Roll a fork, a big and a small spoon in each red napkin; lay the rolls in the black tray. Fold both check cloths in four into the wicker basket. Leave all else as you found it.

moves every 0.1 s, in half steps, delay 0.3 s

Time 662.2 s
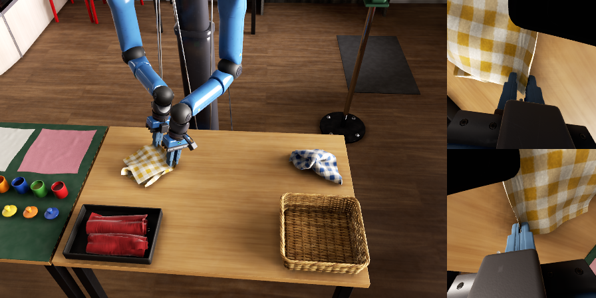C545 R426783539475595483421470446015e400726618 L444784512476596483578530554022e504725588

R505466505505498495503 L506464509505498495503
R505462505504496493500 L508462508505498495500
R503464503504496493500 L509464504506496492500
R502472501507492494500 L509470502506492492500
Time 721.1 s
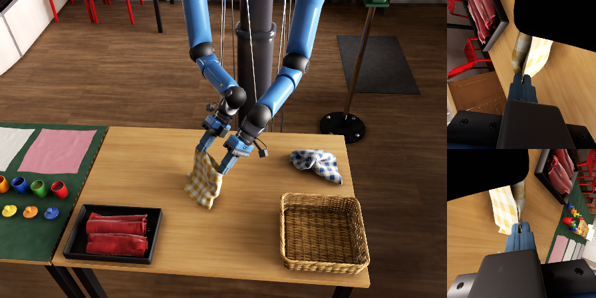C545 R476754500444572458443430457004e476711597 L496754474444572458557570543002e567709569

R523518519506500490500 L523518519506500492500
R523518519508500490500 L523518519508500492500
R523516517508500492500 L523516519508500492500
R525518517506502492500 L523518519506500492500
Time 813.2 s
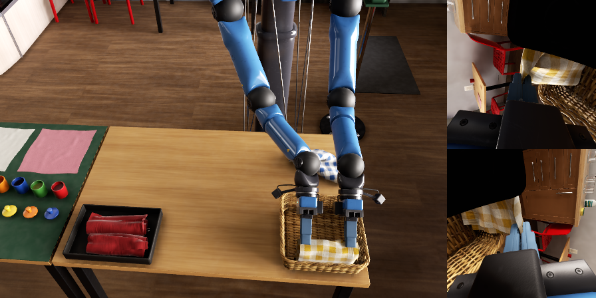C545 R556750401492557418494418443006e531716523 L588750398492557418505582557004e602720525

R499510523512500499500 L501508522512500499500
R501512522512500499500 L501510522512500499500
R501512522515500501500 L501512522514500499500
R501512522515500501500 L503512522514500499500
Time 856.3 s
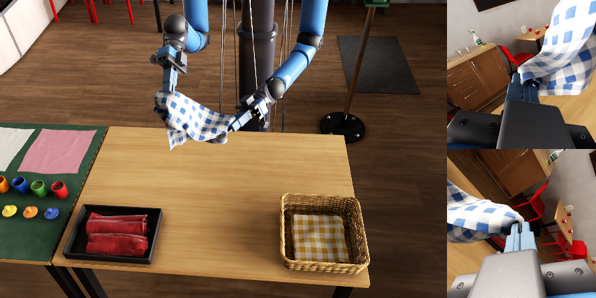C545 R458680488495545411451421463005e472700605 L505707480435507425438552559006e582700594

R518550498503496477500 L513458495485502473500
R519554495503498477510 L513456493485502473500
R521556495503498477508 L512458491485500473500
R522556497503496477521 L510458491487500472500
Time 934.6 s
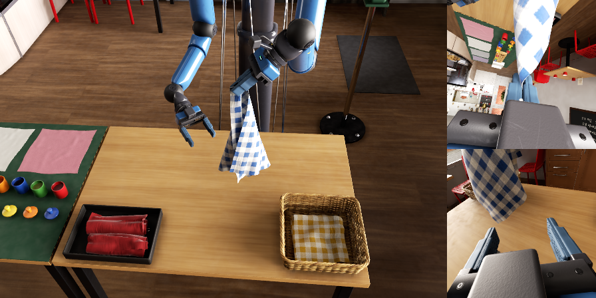C545 R479747506550530419415500447080e479699622 L507666472426566487517500402006e565682536

hold
hold
hold
hold
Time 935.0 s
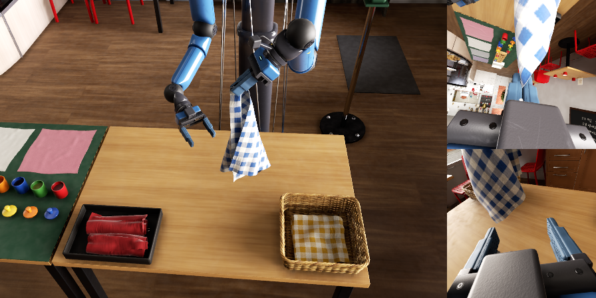C545 R479747506550530419415500447080e479699622 L507666472426566487517500402006e565682536

hold
hold
hold
hold
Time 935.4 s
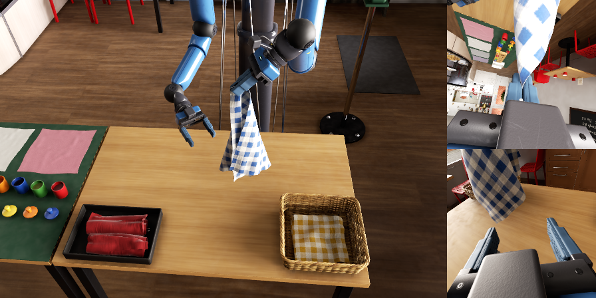C545 R479747506550530419415500447080e479699622 L507666472426566487517500402006e565682536

hold
hold
hold
hold
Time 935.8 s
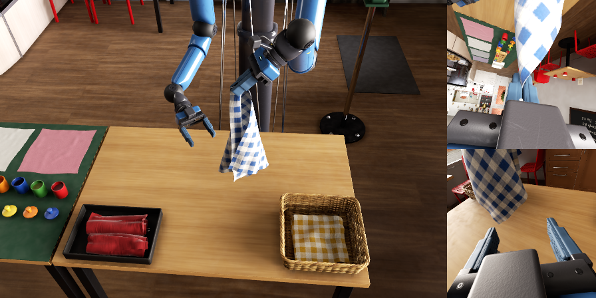C545 R479747506550530419415500447080e479699622 L507666472426566487517500402006e565682536

hold
hold
hold
hold
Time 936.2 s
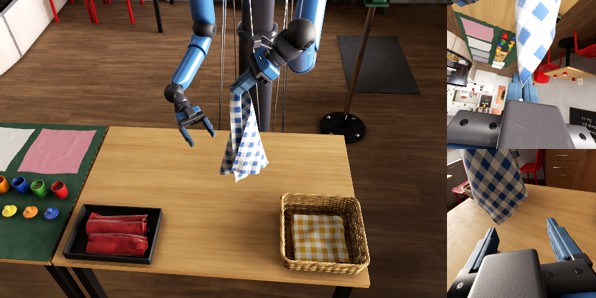C545 R479747506550530419415500447080e479699622 L507666472426566487517500402006e565682536

hold
hold
hold
hold
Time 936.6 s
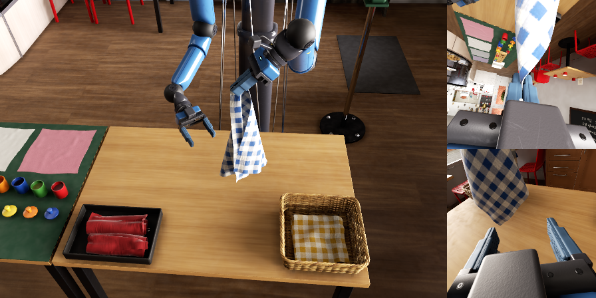C545 R479747506550530419415500447080e479699622 L507666472426566487517500402006e565682536

hold
hold
hold
hold
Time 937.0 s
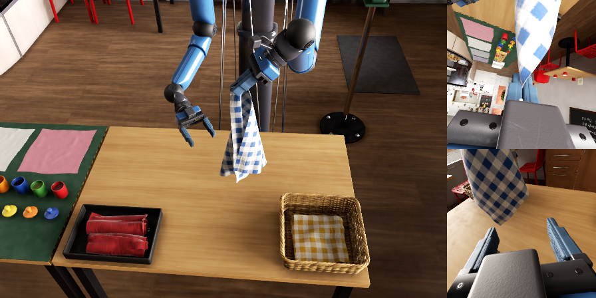C545 R479747506550530419415500447080e479699622 L507666472426566487517500402006e565682536

hold
hold
hold
hold
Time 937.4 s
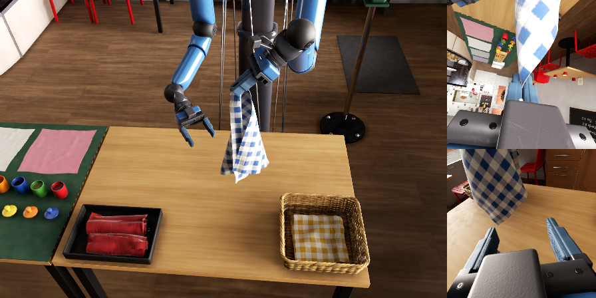C545 R479747506550530419415500447080e479699622 L507666472426566487517500402006e565682536

hold
hold
hold
hold
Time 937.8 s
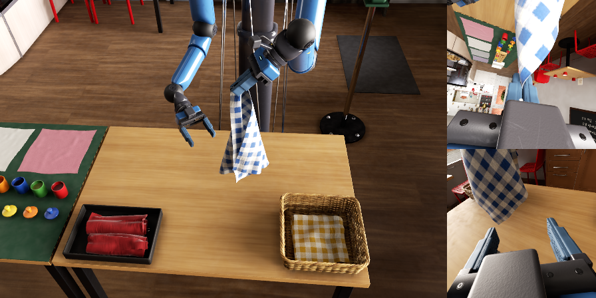C545 R479747506550530419415500447080e479699622 L507666472426566487517500402006e565682536

hold
hold
hold
hold
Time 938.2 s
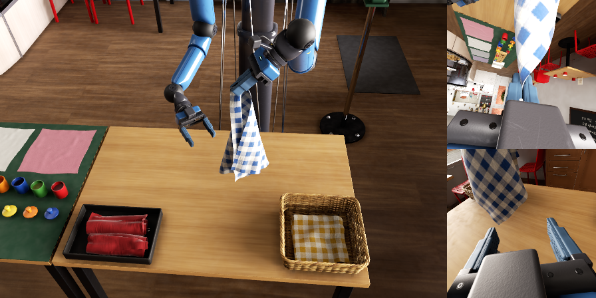C545 R479747506550530419415500447080e479699622 L507666472426566487517500402006e565682536

hold
hold
hold
hold
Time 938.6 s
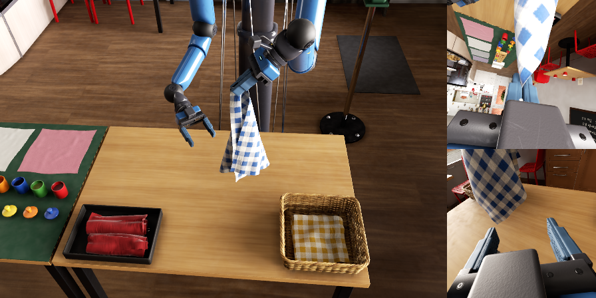C545 R479747506550530419415500447080e479699622 L507666472426566487517500402006e565682536

hold
hold
hold
hold
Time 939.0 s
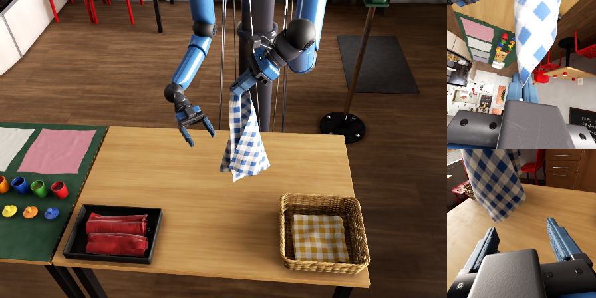C545 R479747506550530419415500447080e479699622 L507666472426566487517500402006e565682536

hold
hold
hold
hold
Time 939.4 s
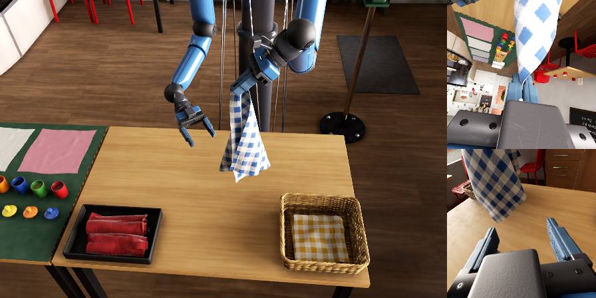C545 R479747506550530419415500447080e479699622 L507666472426566487517500402006e565682536

hold
hold
hold
hold
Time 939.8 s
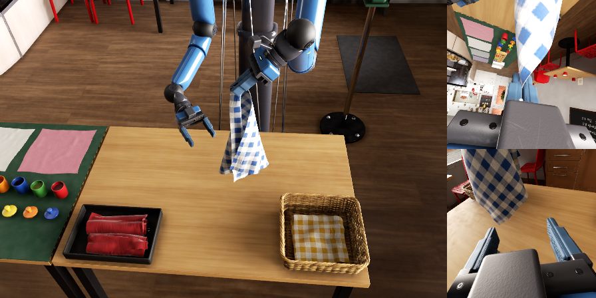C545 R479747506550530419415500447080e479699622 L507666472426566487517500402006e565682536

hold
hold
hold
hold
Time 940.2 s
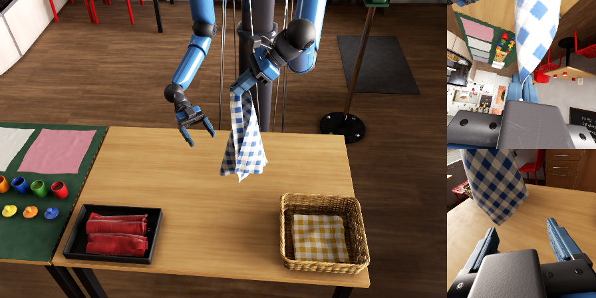C545 R479747506550530419415500447080e479699622 L507666472426566487517500402006e565682536

hold
hold
hold
hold
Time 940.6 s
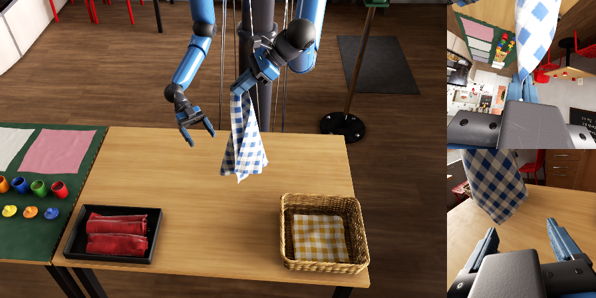C545 R479747506550530419415500447080e479699622 L507666472426566487517500402006e565682536

hold
hold
hold
hold
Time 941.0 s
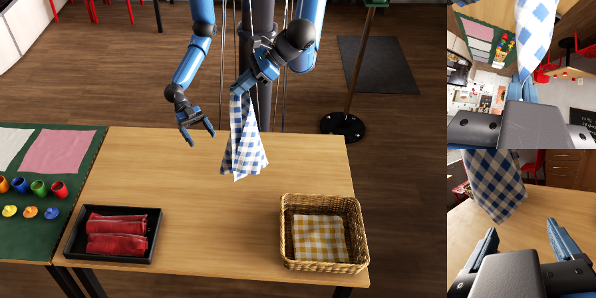C545 R479747506550530419415500447080e479699622 L507666472426566487517500402006e565682536

hold
hold
hold
hold
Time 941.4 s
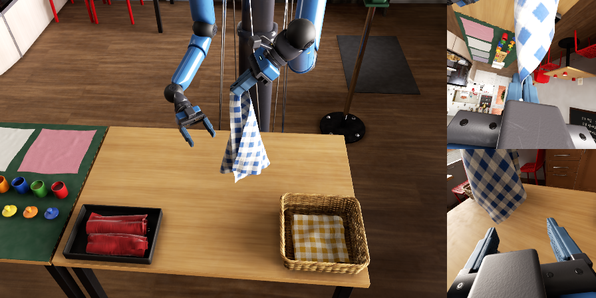C545 R479747506550530419415500447080e479699622 L507666472426566487517500402006e565682536

hold
hold
hold
hold
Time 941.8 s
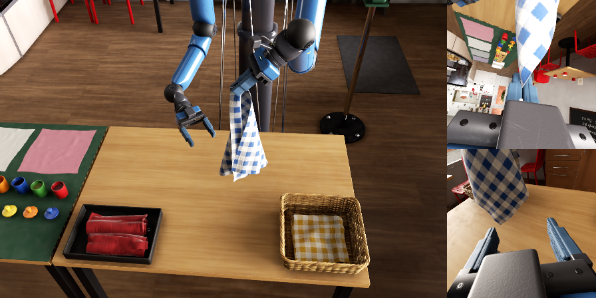C545 R479747506550530419415500447080e479699622 L507666472426566487517500402006e565682536

hold
hold
hold
hold
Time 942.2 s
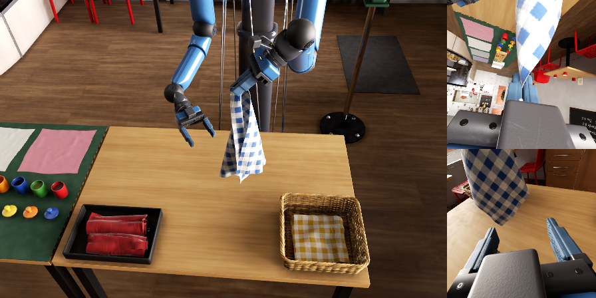C545 R479747506550530419415500447080e479699622 L507666472426566487517500402006e565682536

hold
hold
hold
hold
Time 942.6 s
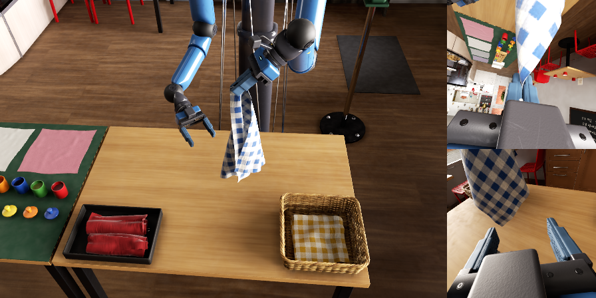C545 R479747506550530419415500447080e479699622 L507666472426566487517500402006e565682536

hold
hold
hold
hold
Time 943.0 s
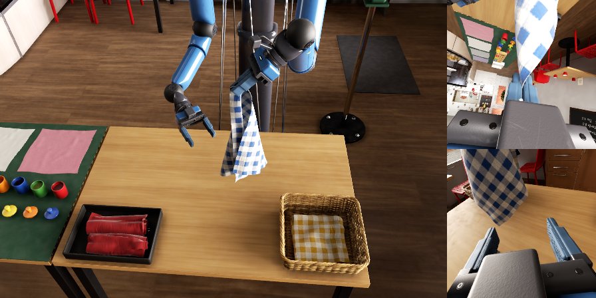C545 R479747506550530419415500447080e479699622 L507666472426566487517500402006e565682536

hold
hold
hold
hold
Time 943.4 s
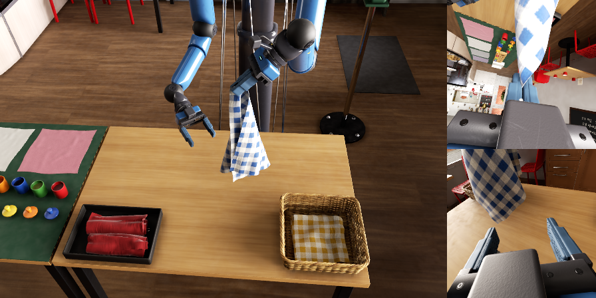C545 R479747506550530419415500447080e479699622 L507666472426566487517500402006e565682536

hold
hold
hold
hold
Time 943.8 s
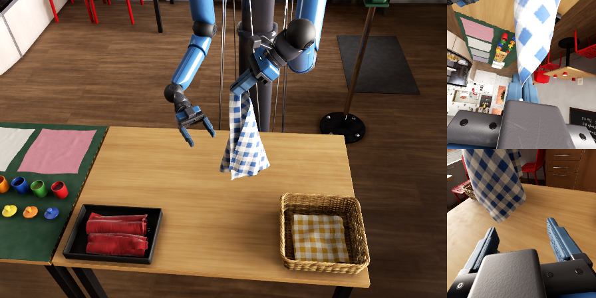C545 R479747506550530419415500447080e479699622 L507666472426566487517500402006e565682536

hold
hold
hold
hold
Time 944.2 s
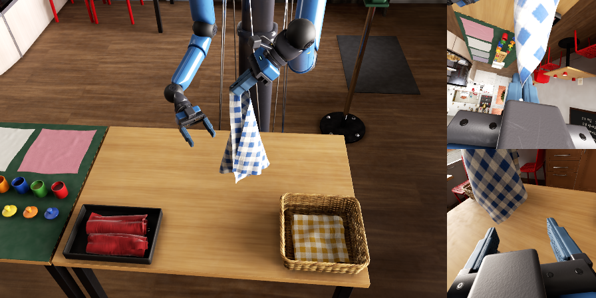C545 R479747506550530419415500447080e479699622 L507666472426566487517500402006e565682536

hold
hold
hold
hold
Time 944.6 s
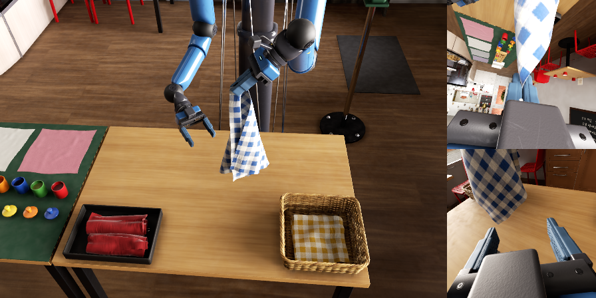C545 R479747506550530419415500447080e479699622 L507666472426566487517500402006e565682536

hold
hold
hold
hold
